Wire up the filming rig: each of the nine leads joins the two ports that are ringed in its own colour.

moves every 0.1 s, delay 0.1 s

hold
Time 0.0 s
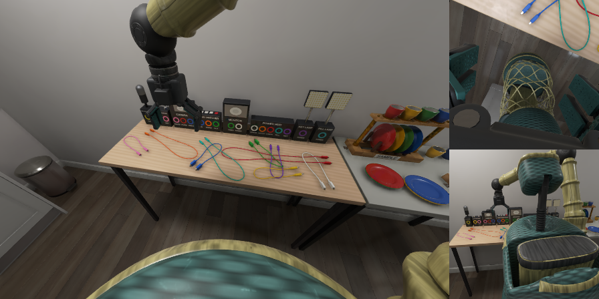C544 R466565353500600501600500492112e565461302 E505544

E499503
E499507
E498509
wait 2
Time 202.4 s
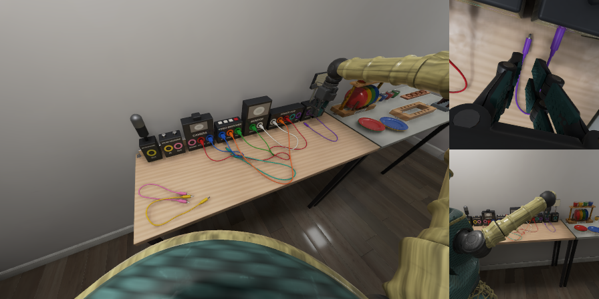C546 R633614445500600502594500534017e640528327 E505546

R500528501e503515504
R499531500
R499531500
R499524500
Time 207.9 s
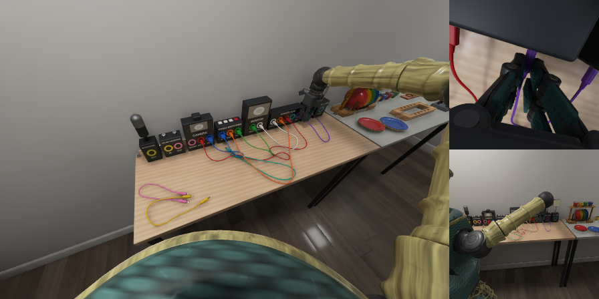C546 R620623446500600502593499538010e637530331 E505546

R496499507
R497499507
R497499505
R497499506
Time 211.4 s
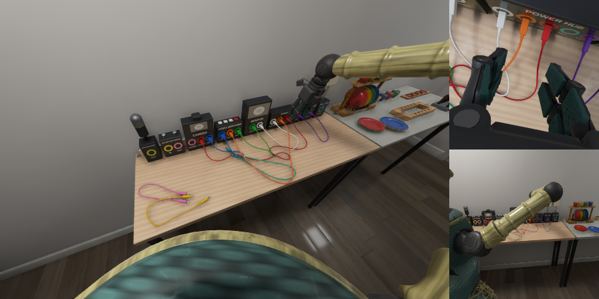C546 R593600420492597524595500533056e649510306 E505546

R448501454504514507500e496477481
R448501453502518507500e489473486
R446500453500521508500e481469490
R446500454499522509500e473466495
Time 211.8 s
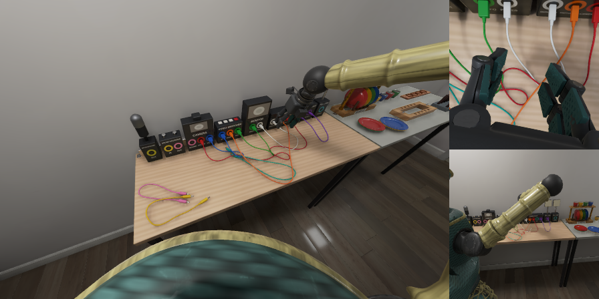C546 R570601400489594532599508510056e647500297 E505546

R446500454498523508500e466464498
R446499455496524508500e459463501
R446499456495524508500e454464502
R446499456493524507500e449465503
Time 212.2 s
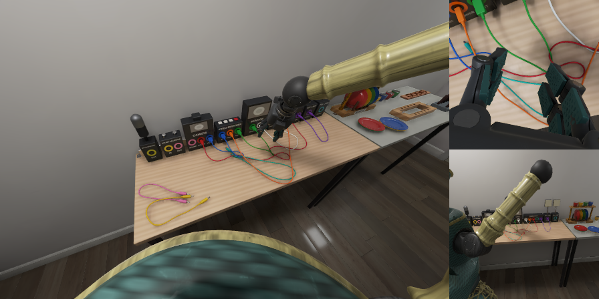C546 R547601380489594533595520475056e632483295 E505546

R446499456492524506500e446468504
R445500457492523504500e444472505
R446501457491521503500
R447505457490519502500
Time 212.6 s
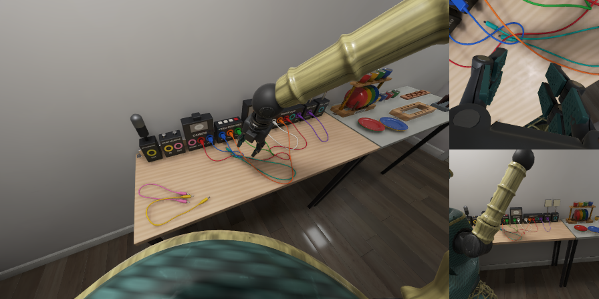C546 R524600360493596527578522441056e608468296 E505546

R447510457490516501500e444487511
R448517458491512500500e443494517
R449526458491508499500e439499521
R452532460492505499500e437505523
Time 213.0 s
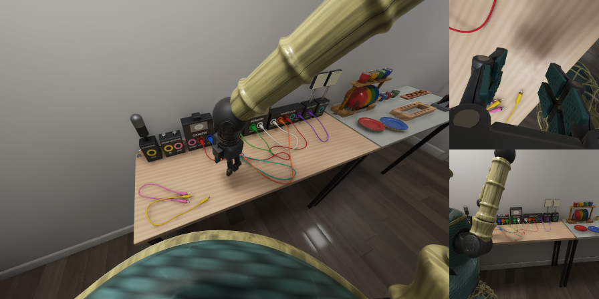C546 R502606341498599515562513423056e581461299 E505546

R455535463493502499500e437510524
R462534468494501499500e443512522
R469532474494500499500
R476526481
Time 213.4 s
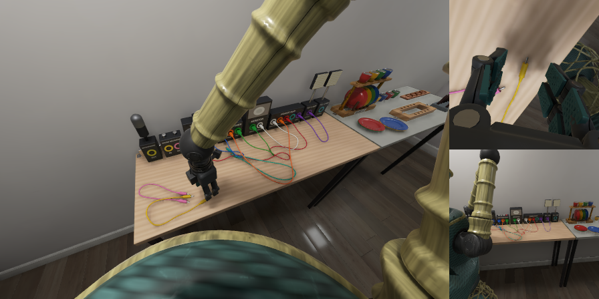C546 R484621326501600506559504419056e553464308 E505546

R484518488497499500500
R490510492
R495506496499500500500
hold
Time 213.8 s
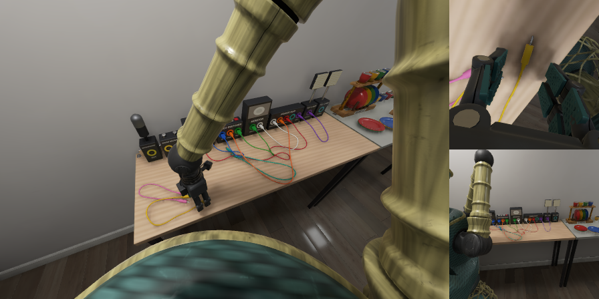C546 R478628321502600502560501420056e540468311 E505546

hold
hold
R500500500
hold
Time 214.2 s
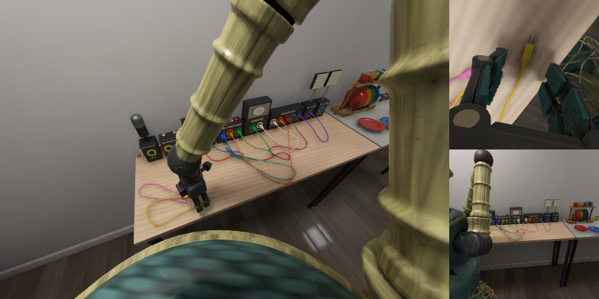C546 R478628321502600502560500420056e539468312 E505546

R499501500500500500461
R500504500
R500507500
R500510500e493505505
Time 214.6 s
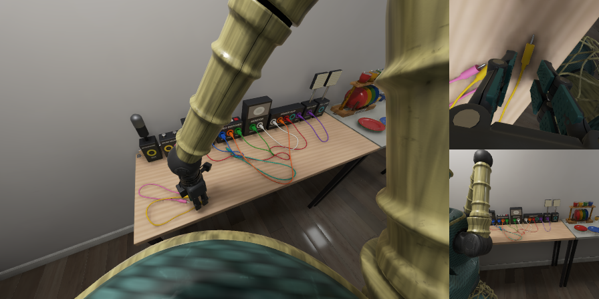C546 R478630321502600502560500420020e538468312 E505546

R500511500e491506505
R500512500500499500500
R500510499
R500508499
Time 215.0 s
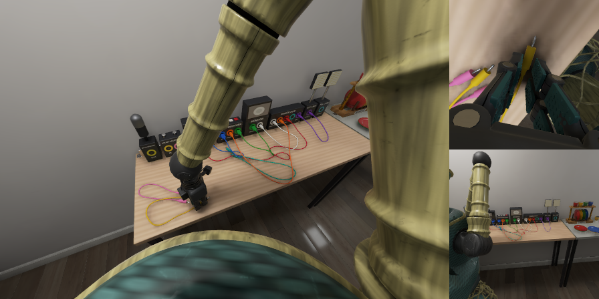C546 R478634321502600502560500420017e534471314 E505546

R500505500
hold
hold
R500499500500500500483
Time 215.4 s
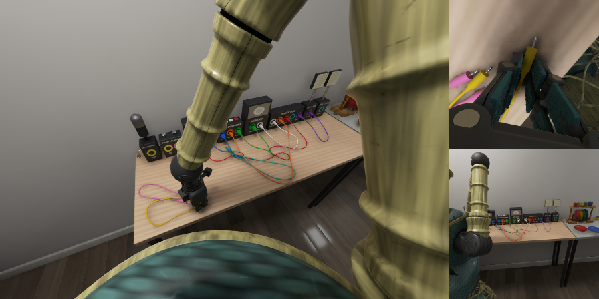C546 R478636321502600502560500420017e531471314 E505546

hold
R500500500
hold
hold
hold
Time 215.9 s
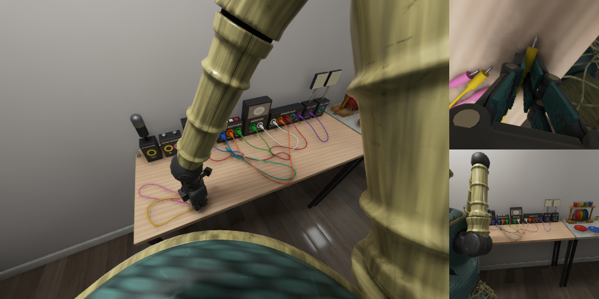C546 R478636321502600502560500420011e531471314 E505546

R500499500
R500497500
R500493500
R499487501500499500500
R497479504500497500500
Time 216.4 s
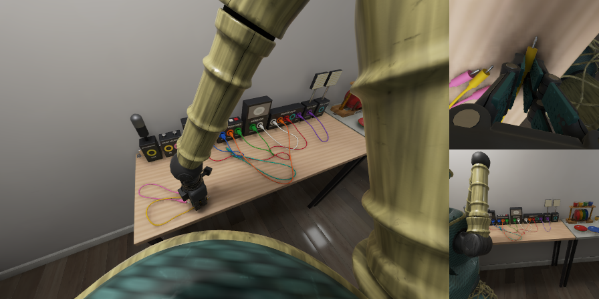C546 R478635321502600502560500420011e532471313 E505546

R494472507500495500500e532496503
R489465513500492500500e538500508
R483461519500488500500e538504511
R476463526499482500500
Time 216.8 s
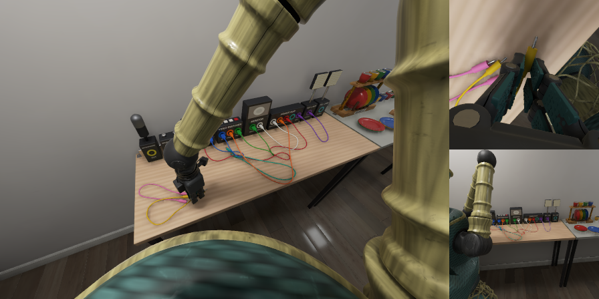C546 R475623324502600503567501425012e545469314 E505546

R471467533500478500500
R466474540500474500500e511524528
R463482543500470500500e502532534
R462494544500468500500e493537537
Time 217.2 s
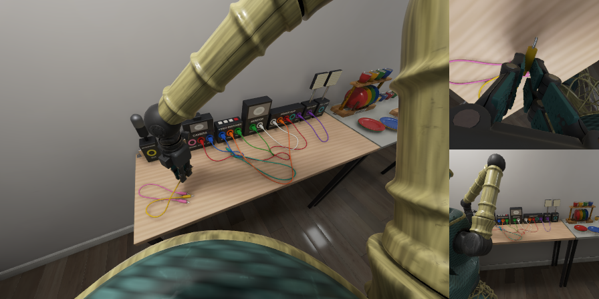C545 R463608338501600502587500450011e556476324 E505546

R464505542501468500500e488538535
R468514538501469501500
R474521533501470501500
R481524527501473501500e488535525
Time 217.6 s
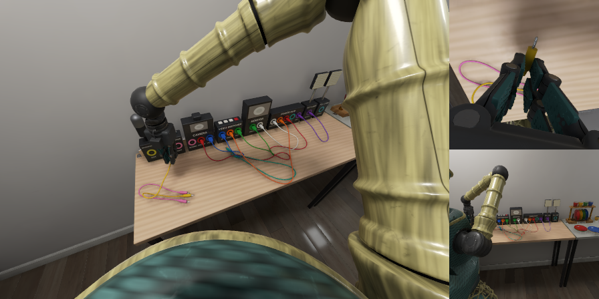C546 R448608356501600502600499495011e552492339 E505546

R485525522501477500500e491533522
R489524517501482500500
R493520512501487500500
R496513509500492501500
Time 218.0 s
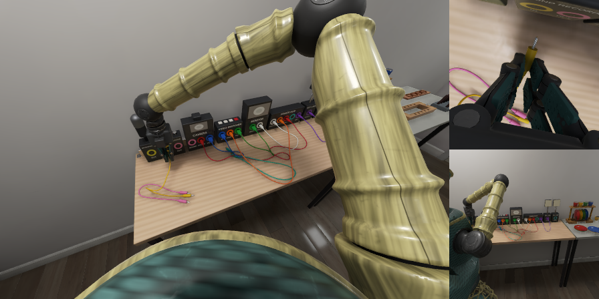C546 R441619366500600503596499530011e547506348 E505546

R497508508500495501500
R498504506
R498502503
R499501502
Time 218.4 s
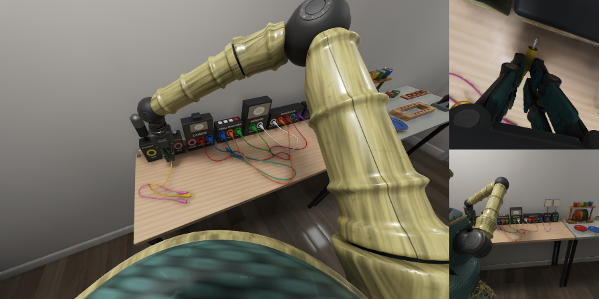C546 R440623370499600502593500538011e546511351 E505546

hold
hold
hold
hold
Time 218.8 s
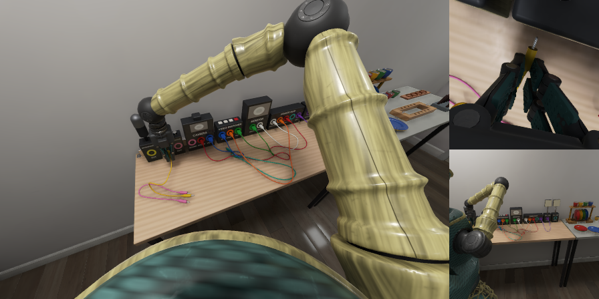C546 R440623370499600503593500538011e546511351 E505546

R499499500
hold
R500499500499500499500
R500499501497500498500
R499499502495500498500
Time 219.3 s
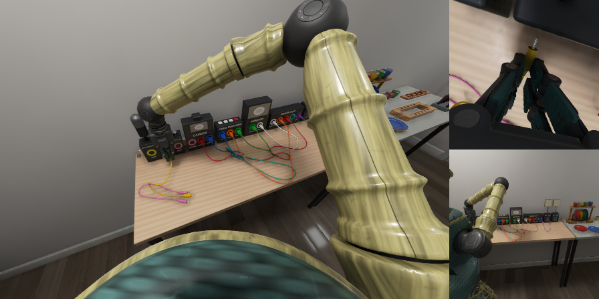C546 R440623370500600501593499538011e546511351 E505546

R498499503494500498500
R499498502495500498500
R499498501496499498500
R499499502497500498500e499509504
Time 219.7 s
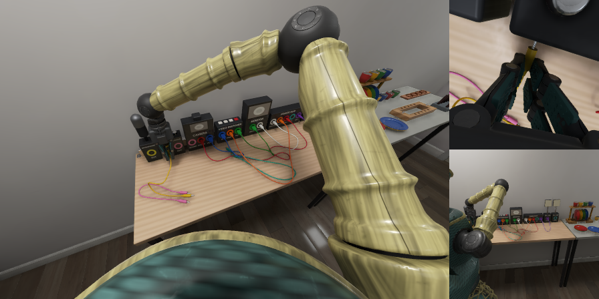C546 R439622371503600493592500538011e545515353 E505546

R500500501497500499500e500508504
R500500501e500502501
R500499500500500500500e499500500
hold
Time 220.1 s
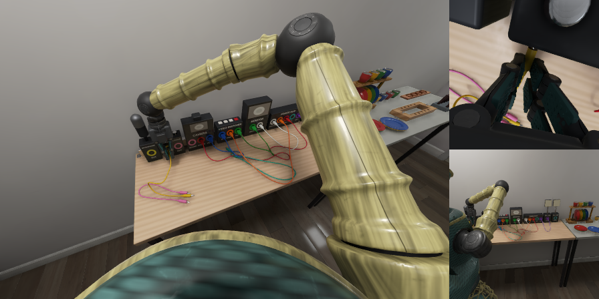C546 R439622372504599490592500538011e545517354 E505546

hold
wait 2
R501500500
hold
hold
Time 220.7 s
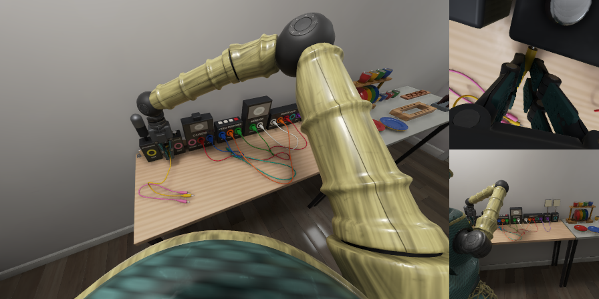C546 R439622372505599490592499538011e545517354 E505546

R500501501
hold
R499500502
R499500503
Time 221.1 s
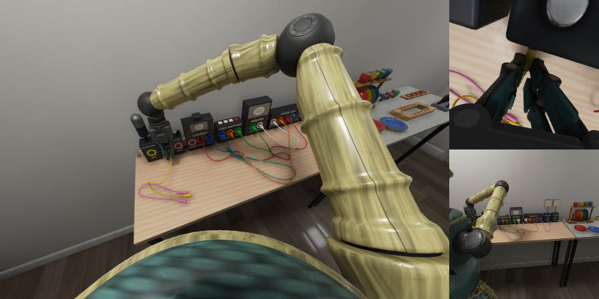C546 R439622372505599490592499538011e545517354 E505546

R498500505
R497500506
R497500508
R497500508
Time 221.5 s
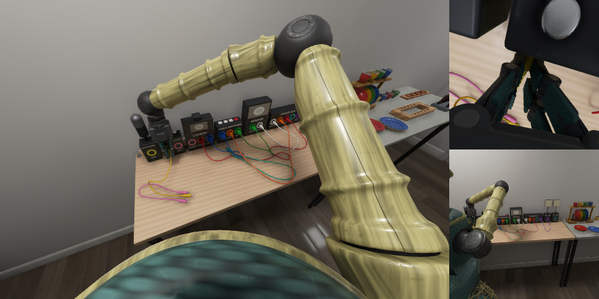C545 R439622374505599490592499538011e544518354 E505546

R497500507
R497500507
R497500508
hold
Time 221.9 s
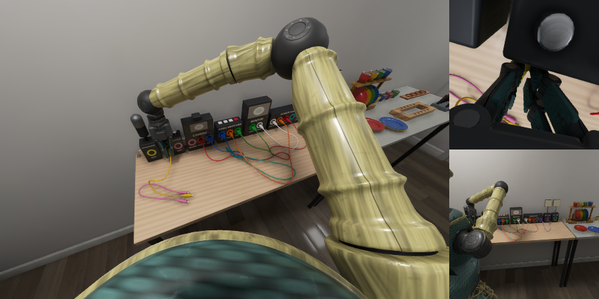C545 R438622375505599489592499538011e543519355 E505546

hold
R499501504501500500500
R500500501501500500510
R500500500501500500508
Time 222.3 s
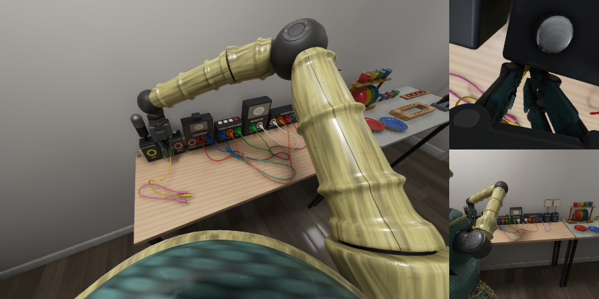C545 R438622376506599488592499538011e542519355 E505546

Re501502501
hold
hold
R500501500501500501500
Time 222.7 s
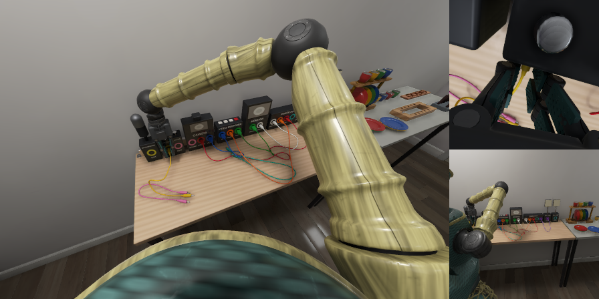C546 R438622375506599489592499538019e543520355 E505546

R500501499503500501500
R501501499505500502500
R500502499505501502500
R500503499506501503500
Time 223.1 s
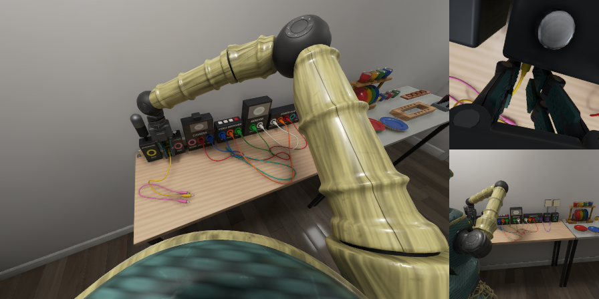C546 R438622375504600493592499538019e544518354 E505546

R500502499506500503500
R500501499505500502500
R500501499504500501500
hold
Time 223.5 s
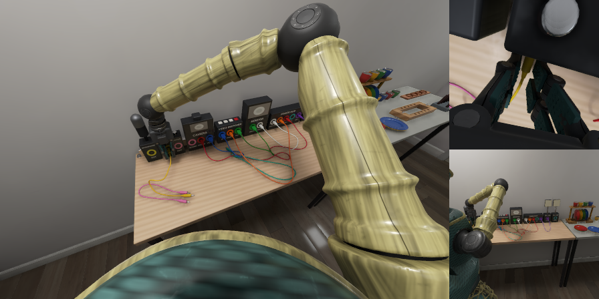C546 R438623375500600501593499538019e544514352 E505546

hold
hold
R500500500500500500481
hold
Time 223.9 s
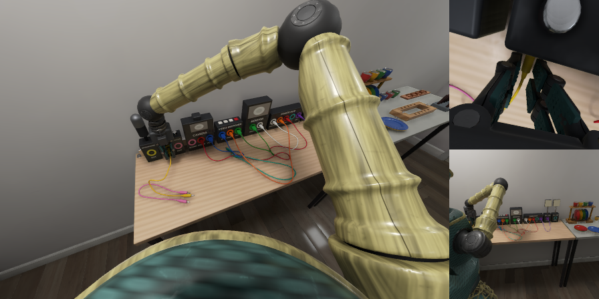C546 R438624375500600503593499538019e544513352 E505546

hold
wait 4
R500500501
R499500502
R499500503
